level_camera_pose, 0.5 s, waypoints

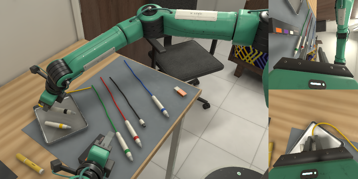R -343 690 652, -46 88 11, 23 0 97, 14. L -81 607 429, 23 29 93, 32 -92 21, 38. Camera 737, 0 68 73, 100 0 0
R414672413454588511523500597014 L480652357523529593532408521038

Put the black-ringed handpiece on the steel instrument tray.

R415678413455589510523500597000
